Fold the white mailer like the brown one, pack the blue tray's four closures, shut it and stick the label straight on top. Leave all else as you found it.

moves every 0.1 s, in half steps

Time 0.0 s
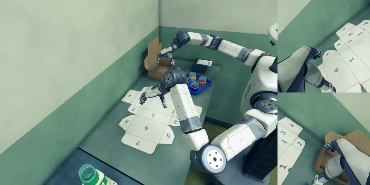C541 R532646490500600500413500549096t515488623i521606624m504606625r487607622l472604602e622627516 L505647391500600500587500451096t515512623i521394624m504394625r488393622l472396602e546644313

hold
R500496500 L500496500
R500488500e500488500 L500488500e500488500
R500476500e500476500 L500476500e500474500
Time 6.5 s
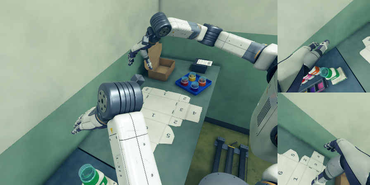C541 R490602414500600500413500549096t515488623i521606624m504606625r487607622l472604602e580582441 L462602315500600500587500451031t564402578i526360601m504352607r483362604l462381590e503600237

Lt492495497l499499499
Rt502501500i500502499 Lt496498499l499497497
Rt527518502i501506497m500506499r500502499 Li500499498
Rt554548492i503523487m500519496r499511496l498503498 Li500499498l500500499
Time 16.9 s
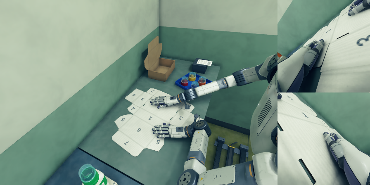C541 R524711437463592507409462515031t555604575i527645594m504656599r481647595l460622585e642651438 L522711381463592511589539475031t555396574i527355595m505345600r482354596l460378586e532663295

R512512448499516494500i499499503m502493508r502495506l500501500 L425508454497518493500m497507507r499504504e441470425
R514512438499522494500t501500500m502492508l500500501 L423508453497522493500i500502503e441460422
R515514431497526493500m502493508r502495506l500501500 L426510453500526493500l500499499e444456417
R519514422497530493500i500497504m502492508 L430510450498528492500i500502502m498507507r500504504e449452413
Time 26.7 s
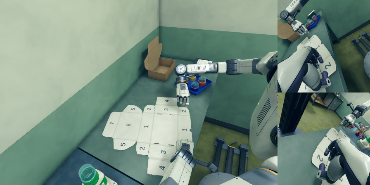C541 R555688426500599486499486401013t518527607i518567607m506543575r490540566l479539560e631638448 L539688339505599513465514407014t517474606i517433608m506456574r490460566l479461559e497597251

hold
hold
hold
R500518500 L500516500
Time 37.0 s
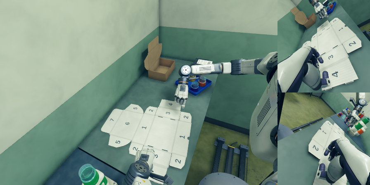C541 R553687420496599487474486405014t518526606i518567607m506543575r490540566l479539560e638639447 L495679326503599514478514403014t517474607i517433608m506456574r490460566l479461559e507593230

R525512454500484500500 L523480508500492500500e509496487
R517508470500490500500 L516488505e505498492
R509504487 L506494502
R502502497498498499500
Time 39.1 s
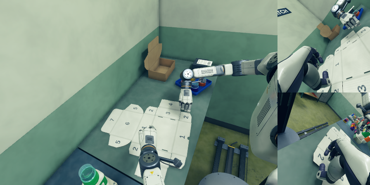C541 R557689413498599486482486403014t518526606i518567607m506543575r490540566l479539560e639640446 L494664350483584551487549414014t517474607i517433608m506456574r490460566l479461559e508603230

L473500513504478512500e506530499
L472510506498478511500e507536500
L479522496490480508500e510540499
L487530487482484505500e510536499
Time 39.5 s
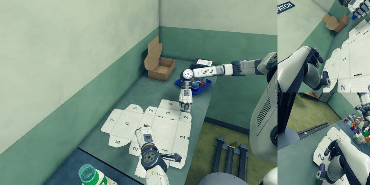C541 R557689413498599486482486403014t518526606i518567607m506543575r490540566l479539560e639640446 L488665351470583546497548412014t517474607i517433608m506456574r490460566l479461559e509610231

L497538482476488504500e511534498
L511544476472496499500e513536499
L523548472470502495500e514534497
L534548469469508492500e515532495
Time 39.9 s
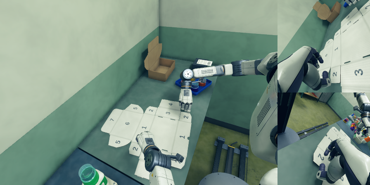C541 R557689413498599486482486403014t518526606i518567607m506543575r490540566l479539560e639640446 L489675346469591528501530405014t517474607i517433608m506456574r490460566l479461559e511617230

L544544469471514489500e515530498
L554538468474522486500e518528495
L562530470476528485500e516526494
L565524473482530484500e516524494
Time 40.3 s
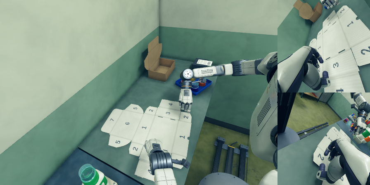C541 R557689413498599486482486403014t518526606i518567607m506543575r490540566l479539560e639640446 L501683339480597513489511401014t517474607i517433608m506456574r490460566l479461559e515623229

L564516477487530482500e516522494
L562508478492532483500e516520494
L561502479495532485500e516518494
L554498482498530485500e513516494
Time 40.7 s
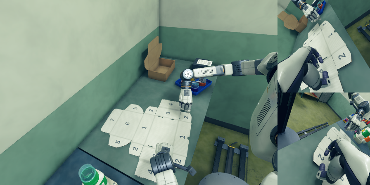C541 R557689413498599486482486403014t518526606i518567607m506543575r490540566l479539560e639640446 L514685333494599510468507406014t517474607i517433608m506456574r490460566l479461559e519627227

L546496487501526487500e512514496
L538494489503522488500e510510495
L531494492504518490500e509508496
L523494493503514492500e506508499
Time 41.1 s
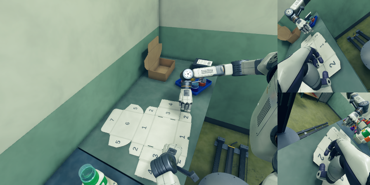C541 R557689413498599486482486403014t518526606i518567607m506543575r490540566l479539560e639640446 L524684331504599511453512413014t517474607i517433608m506456574r490460566l479461559e521630226

L515496495500508496500
L508498498501504498500
hold
hold
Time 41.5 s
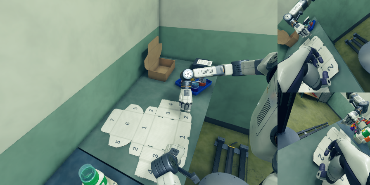C541 R557689413498599486482486403014t518526606i518567607m506543575r490540566l479539560e639640446 L526683330507599512450514415014t517474607i517433608m506456574r490460566l479461559e521630226

hold
R500510500 L497514501
R500520500 L497530501
R499530502 L499548502
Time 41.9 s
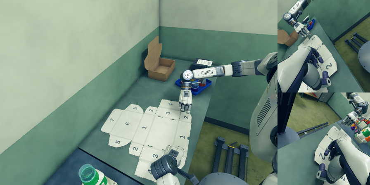C541 R557692413498599486482486403014t518526606i518567607m506543575r490540566l479539560e639641446 L526688331507599512450514415014t517474607i517433608m506456574r490460566l479461559e522631226

R499536502 L499556502
R499534502 L500554500
R500528500 L500542500
R500518500 L500528500
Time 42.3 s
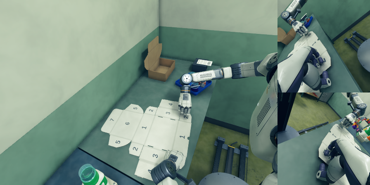C541 R556698413498599486482486403014t518526606i518567607m506543575r490540566l479539560e638643444 L526698331507599512450514415014t517474607i517433608m506456574r490460566l479461559e523636228

R498510499 L499516502
R496504495t500500501 L501508506
R496502488 L504502512
R494502484 L505502518
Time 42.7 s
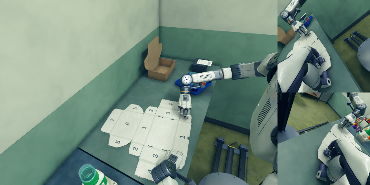C541 R556699411497599486482486403014t518526606i518567607m506543575r490540566l479539560e637644444 L526699332507599512450514415014t517474606i517433608m506456574r490460566l479461559e524637229

R494502484 L507502519
R496496488 L504496512
R498490489t499501500 L504490509
R496482491t498502499 L504480509t499496500
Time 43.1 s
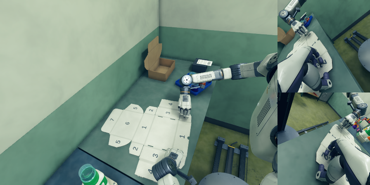C541 R555697410498599486482486403016t518524608i518567607m506543575r490540566l479539560e637644444 L526698334507599512450513415019t518478608i517433608m506456574r490460566l479461559e523638231

R496472488t498503498 L504470512499500497500t498494499
R494466484497500493500t498504498 L506464516496500491500t498493498
R491464480494500484500t498505498 L508462521496500483500t498492497
R488464474492498479500t498505498 L509462530495500478500t498491496
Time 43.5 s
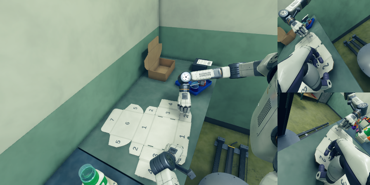C541 R555690408505599484481485403016t518524607i518567607m506543575r490540566l479539560e634643445 L527690336514599509451515414018t518478607i517433608m506456574r490460566l479461559e521637232

R488468471492498479500t498506498 L510468533492500479500t498491496
R491482477493498486500 L508480524495500485500t498491497
Rt498506499 L506496513t499491497
R499504494498500499500 Lt499493499
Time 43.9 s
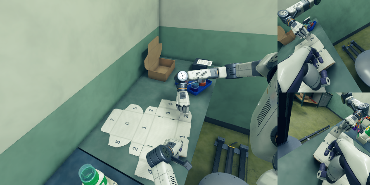C541 R554686404513597481480484403012t517528605i518567607m506543575r490540566l479539560e629643444 L529687339522597506452516414010t516470603i517433608m506456574r490460566l479461559e518639237

R498504496 Lt500497500
Lt500500501
Rt500501500 Lt500502502
Rt500500501 Lt500502502
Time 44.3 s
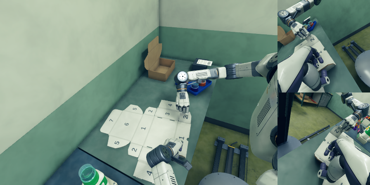C541 R553687404513597481480484403011t516529606i518567607m506543575r490540566l479539560e629643444 L529687339522597506452517414010t516470605i517433608m506456574r490460566l479461559e519639237

Lt501503502
Rt500499500
Rt501499500 Lt501502501
Rt501499500 Lt500502501
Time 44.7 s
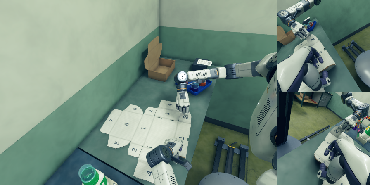C541 R553687404513597481480484403012t517528606i518567607m506543575r490540566l479539560e629643444 L529687339522597506452517414013t517473607i517433608m506456574r490460566l479461559e519639237

Rt501499500
hold
Rt500499500
hold
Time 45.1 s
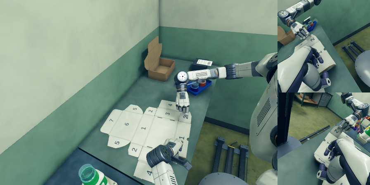C541 R553687404513597481480484403014t517526607i518567607m506543575r490540566l479539560e629643444 L529687339522597506452517414015t517474607i517433608m506456574r490460566l479461559e519639237

Lt500500499
hold
R497494493499500497500t500500499 L500496507500500496500
R492486483497502493500 L501492517501500487500
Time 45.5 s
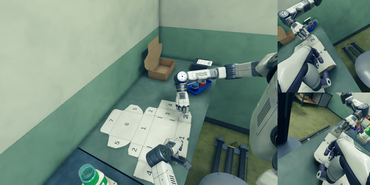C541 R553686403514597480480483403014t517526606i518567607m506543575r490540566l479539560e628643444 L529686340525597507453518414015t517474607i517433608m506456574r490460566l479461559e518639238

R487482475493502488500 L503492525500500481500
R487484473490502486500e470500495 L504494527500500481500
R485486467486502484500t500501500 L507494526500498481500
R483488463483502482500 L509494527501496479500t500499499
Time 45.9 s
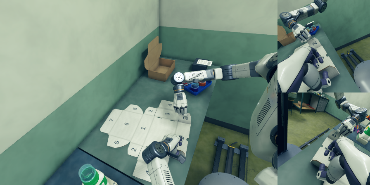C541 R550682397523593472476478405014t517526606i518567607m506543575r490540566l479539560e622644443 L531685346538592507457524413015t517474607i517433608m506456574r490460566l479461559e518642243

R484496459483504486500 L509498530504496483500
R482504458484504495500 L510500533506498490500
R485514460487504501500 L512506534508498495500
R486522463488504504500 L513512532508496495500
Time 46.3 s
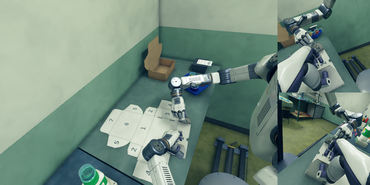C541 R547683388526589462473469409014t517526606i518567607m506543575r490540566l479539560e618648439 L534685353545589512460531414014t517474606i517433608m506456574r490460566l479461559e518647248

R489530469489506502500 L512520529510494495500
R491532477487506501500 L507524526512494493500
R492532483489504502500 L506528520509496494500
R494532487492502502500 L505528515508498495500t500500501
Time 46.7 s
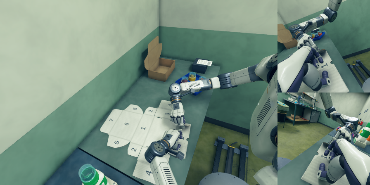C541 R545690382523586454471461413013t517527606i518567607m506543575r490540566l479539560e618653434 L535690358548585519465539415014t517473606i517433608m506456574r490460566l479461559e522652252

R496528491494502501500 L504528509t499500501
R499526494t500500501 L501526506
R498522496 L502522504t499501501
R498516496t500499501 L501518503
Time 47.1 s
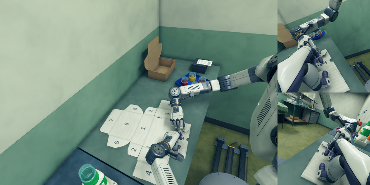C541 R544694381523585452470459414013t518527607i518567607m506543575r490540566l479539560e617655431 L536694359549585521465540415014t517473607i517433608m506456574r490460566l479461559e524654253

R498510496 L499514502
R498510496500504500500 L497512501500502500500
R496510495500508500500 L494512498501508498500
R495508492498510499500t498500500 L488512497501512498500
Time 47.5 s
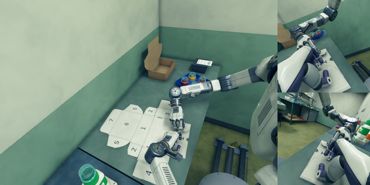C541 R543694381521586453467460414014t519526607i518567607m506543575r490540566l479539560e617655431 L535695359549585518462540416012t520471606i517433608m506456574r490460566l479461559e523654255

R496508488497512501500 L482510498503514499500t496503500
R495508485497514501500 L479508496503514499500t494504501
R497508486497516501500t497500499 L482510495501514498500t494504501
R499508487496514500500 L485510493501514498500t494504501
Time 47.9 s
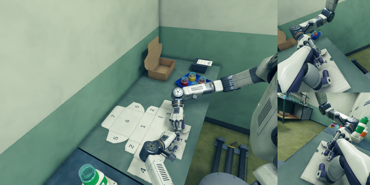C541 R542694379515586451459460418014t517526606i518567607m506543575r490540566l479539560e621656431 L532694358550585514455539420012t520472606i517433608m506456574r490460566l479461559e521653259

R500508488496512500500 L490510494501512498500t494504501
R500510488 L490510496503510499500t493506501
R498510492498504499500 L492510497
Rt499500501 Lt493506501
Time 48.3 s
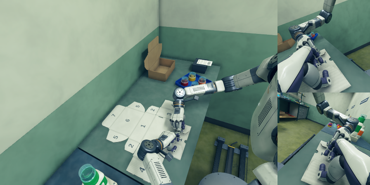C541 R542694378514586450455461420014t516526606i518567607m506543575r490540566l479539560e623657431 L531694358551585511450540423013t519472606i517433608m506456574r490460566l479461559e520653261

R500510496
Lt493506501
Lt493506501
R503496499t500501500 L493496493t492506501e493492496
R507474507498500499500 L489474488500502500500t492507500
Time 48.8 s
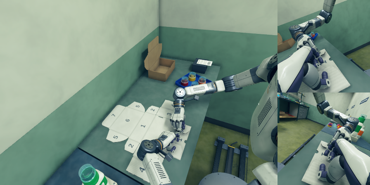C541 R543693378514586450455461420014t516526607i518567607m506543575r490540566l479539560e624656431 L530693357550586511450539423017t513476607i517433608m506456574r490460566l479461559e519652260

R513450520509500501500 L482450477496502507500t495505500
R522434536522498502500e521454549 L479434463491502518500t500502500
R529436544529502507500 L477438454492498528500t504497500
R528450546530506512500t501500500 L474452455496494533500t506495500
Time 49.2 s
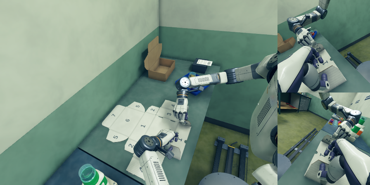C541 R547681386510593464455472415013t516527607i518567607m506543575r490540566l479539560e628649440 L525682349537593507446527421018t513477606i517433608m506456574r490460566l479461559e515644253

R522470559527512513500 L459470453499486531500
R513486580523516512500 L440484445500480526500
R508496595517520511500 L429496440500476522500t501499500
R506500601515520510500 L422500441500474519500
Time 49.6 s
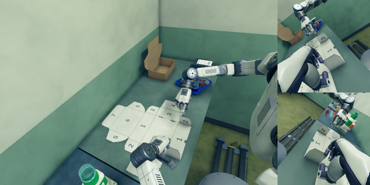C541 R550678404499598479447482418013t517527607i518567607m506543575r490540566l479539560e639640446 L511679338518598511454518413015t517474606i517433608m506456574r490460566l479461559e516636238

R503506599515518507500 L421506442501476517500
R500512600515518507500 L417512444499478516500
R495524597510512506500 L415524451500484512500
R490536593507506504500 L415536458500492507500e500494496
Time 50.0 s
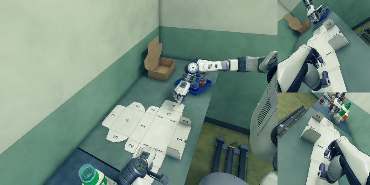C541 R549682425492599488439486422013t517527607i518567607m506543575r490540566l479539560e646635448 L493682327506599513465514407014t517474606i517433608m506456574r490460566l479461559e518630229

R486542581 L425542469
R485540564502498501500 L439540480501502503500
R490532546 L459532486
R493520529 L473520490
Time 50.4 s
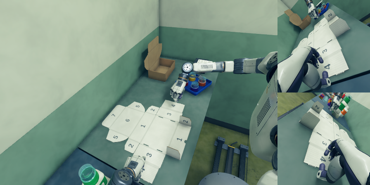C541 R547689437492599489439486422013t517527607i518567607m506543575r490540566l479539560e642637447 L482690323505599513464514408014t517474606i517433608m506456574r490460566l479461559e517632232

R499510513500498500500 L485510493
R500504504
hold
L499500502500502500500
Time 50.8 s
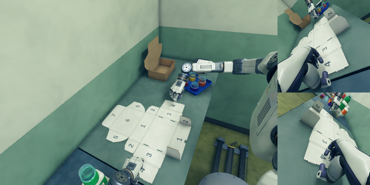C541 R547690438492599488440486421013t517527607i518567607m506543575r490540566l479539560e641638447 L480690322505599513464514408014t517474606i517433608m506456574r490460566l479461559e517633233

hold
hold
R497512501 L504514498500498500500
R496526502500498500500 L505526496
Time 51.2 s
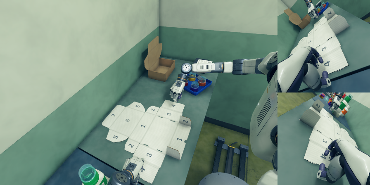C541 R546692438492599489440486421013t517527607i518567607m506543575r490540566l479539560e640638447 L481692322505599513464514408014t517474606i517433608m506456574r490460566l479461559e517633234

R494536501 L505536496500498500500
R494536501500498500500 L505536496498496499500
R496528502 L505528496
R497518501502498501500 L504518498
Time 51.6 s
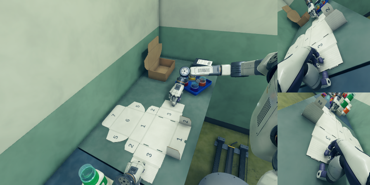C541 R545698439492599488441486420013t517527607i518567607m506543575r490540566l479539560e638641445 L482699321505599513466514407014t517474606i517433608m506456574r490460566l479461559e519636234

R494508494 L506508506
R491502487 L507502514
R491502485t500499500 L508502517
R493502486 L507500514
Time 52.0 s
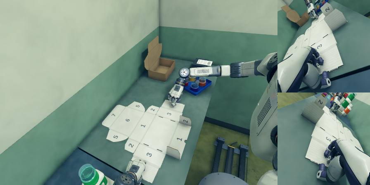C541 R544699437492599489442486420014t517526607i518567607m506543575r490540566l479539560e637642445 L483699323505599512466513407015t517475606i517433608m506456574r490460566l479461559e519636235

R495496490 L505496510
R495488490498500499500 L507488512
R495478490 L507478512t501497499
R494470487t501503498 L507470512
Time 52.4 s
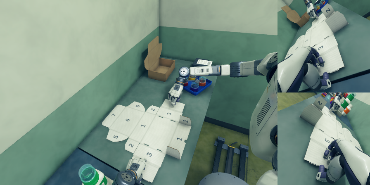C541 R544696436492599489442487420017t517523609i518567607m506543575r490540566l479539560e637642445 L483696324505599512466513407018t517477608i517433608m506456574r490460566l479461559e518636234

R494466484t501505497e501486510 L509466515t501495497
R491466480 L511464519t501494497
R487468475t501507496 L514466523t501493496
R487470473 L514470526t501492496
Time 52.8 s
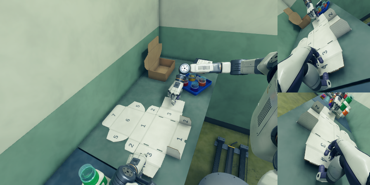C541 R542688434492599490441487420017t517523607i518567607m506543575r490540566l479539560e637639447 L485688326505599512466513407018t516477607i517433608m506456574r490460566l479461559e517634234

R489484476t501508496 L512482522t502492497
R493498486 Lt502492497
Rt501507498 Lt502492498
hold
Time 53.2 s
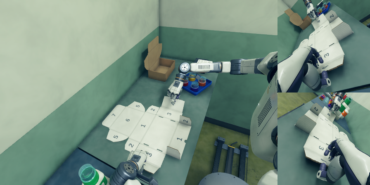C541 R542686432492599489441487420012t517527603i518567607m506543575r490540566l479539560e637638447 L485686328505599512466513407014t517473603i517433608m506456574r490460566l479461559e517633234

hold
Rt501504501
Rt501502502 Lt502496501
Rt501501503 Lt501497502
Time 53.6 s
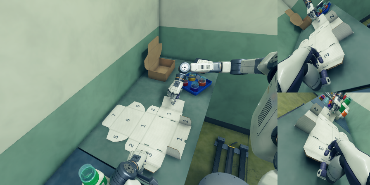C541 R542686432492599489441486420010t517530602i518567607m506543575r490540566l479539560e637638447 L485686328505599513466513407011t517471602i517433608m506456574r490460566l479461559e517633234

Rt501500504 Lt501498503
Rt501499505 Lt501499504
Rt500499505 Lt501499504
Rt500499505 Lt501499504
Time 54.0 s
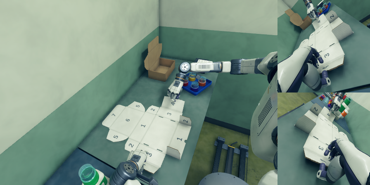C541 R542685432492599489441487420013t517527606i518567607m506543575r490540566l479539560e637638448 L485686328505599512466513407014t517473606i517433608m506456574r490460566l479461559e517633234

R495510490t500500504 L505508510t501499503
R490502479 L511500519e495498504
R484492469t501503500 L517490530
R480488461t501506499 L521488537
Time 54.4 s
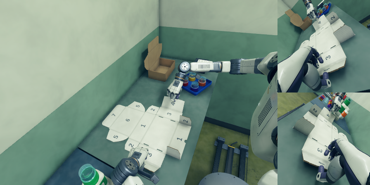C541 R540683430492599490441487420018t516522609i518567607m506543575r490540566l479539560e636638448 L487683330504599512466513407017t517476608i517433608m506456574r490460566l479461559e516632234

R479492458t501507498 L522492540t502494499
R478500460t502508498 L522500540t502494500
R478506460 L520506539t503494500
R480512464t502504500 L520512536
